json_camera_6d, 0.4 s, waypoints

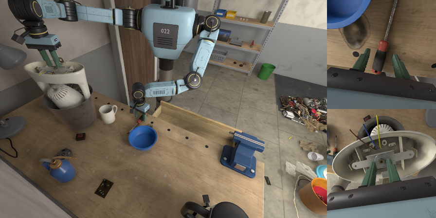R -497 -205 662, -6 72 70, -100 -4 -5, 26. L -144 52 922, -4 72 70, -86 -38 34, 54. Camera 882, 5 -71 -70
{"right": {"position": [-0.497, -0.205, 0.662], "rotation": [0.008, 0.697, -0.717, -0.998, -0.040, -0.050], "gripper": 0.026}, "left": {"position": [-0.144, 0.052, 0.922], "rotation": [-0.513, 0.584, -0.630, -0.857, -0.385, 0.342], "gripper": 0.054}}

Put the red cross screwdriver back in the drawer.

{"right": {"position": [-0.497, -0.196, 0.670], "rotation": [0.007, 0.700, -0.714, -0.998, -0.037, -0.046], "gripper": 0.026}, "left": {"position": [-0.145, 0.065, 0.934], "rotation": [-0.498, 0.589, -0.636, -0.866, -0.375, 0.330], "gripper": 0.054}}
